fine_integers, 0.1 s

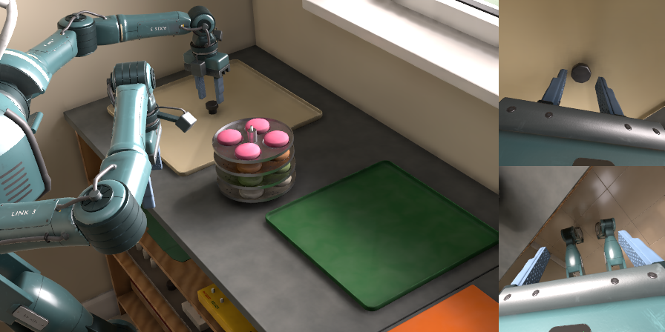R 353 -1 994, 0 0 -100, 0 -100 0, 110. L 405 637 814, 0 -1 -100, 84 -54 1, 46. Base. Camera 619 -1212 1824, -6 83 -55, 100 1 -9
35262,-53,99419,-31407,11,-4,11000,40541,63675,81421,27531,14948,2,4645,0,0,0

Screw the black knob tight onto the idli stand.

35259,-50,99412,-31408,11,0,11000,40499,63817,80515,27433,15127,2,4645,7,11,-4
